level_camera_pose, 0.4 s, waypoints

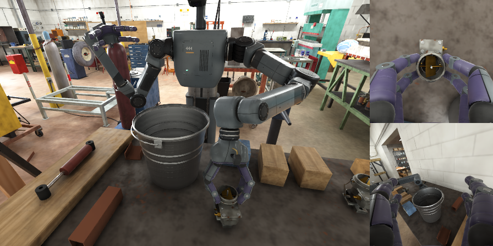R -291 44 833, 52 7 -85, -85 13 -51, 151, tips 22 -87 176, 22 87 176, -22 87 176, -22 -87 176. L 123 467 390, -3 93 -37, -100 -3 0, 48, tips 23 33 175, 22 -34 176, -22 -35 175, -22 38 176. Camera 558, -1 48 88, 100 1 0
R427511458552507415415513449151t500500500i500500500m500500500r500500500 L531617347497593463400497500048t500500500i500500500m500500500r500500500

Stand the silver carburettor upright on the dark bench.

L531617348498593463400497500073t499514501i500487501m500489500r500509500
